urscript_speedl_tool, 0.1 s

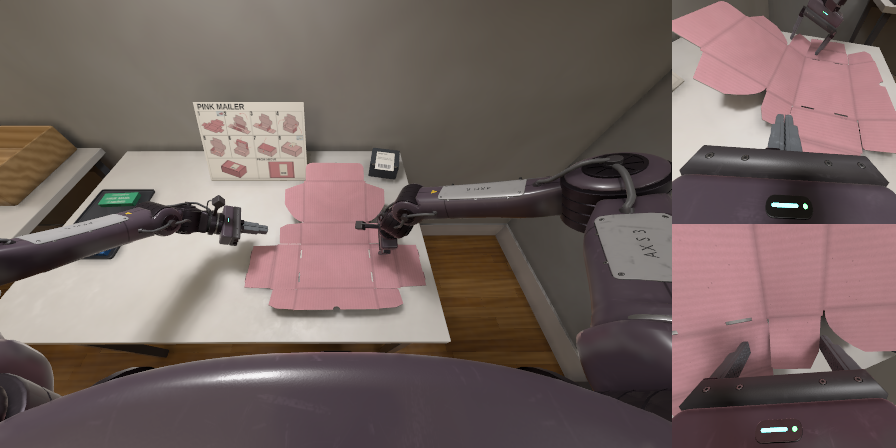R 155 654 414, 0 93 38, -2 -38 93, 100. L -230 590 399, 83 53 19, 21 3 -98, 1. Base. Head 0 54. Camera 688, 0 81 58, 100 0 0

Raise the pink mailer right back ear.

speedl(in_tool([0.003, -0.009, -0.020, -0.35, -0.02, 0.01]), a=5) # right
rq_move(36) # right
speedl(in_tool([-0.006, -0.171, 0.021, 0.27, 0.71, -0.20]), a=5) # left
rq_move(243) # left
set_base([0.000, 0.000, 0.00])
set_head([0.00, 0.00])
